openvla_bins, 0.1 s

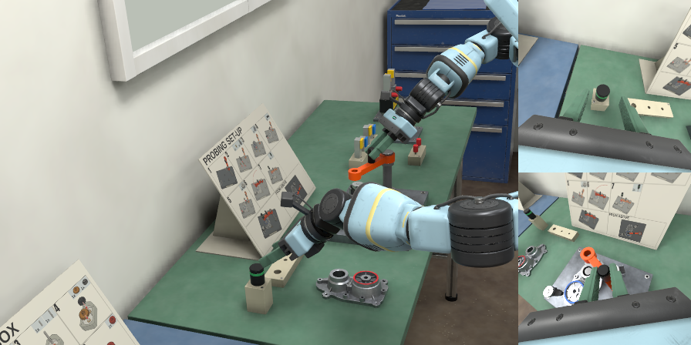R 302 -54 1841, -68 73 13, -24 -38 89, 19. L 28 172 1456, -65 47 60, 45 -40 80, 55. Base. Camera 902, -8 -91 -41

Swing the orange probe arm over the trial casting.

131 129 126 127 115 122 21 128 128 128 128 128 128 127 128 128 128
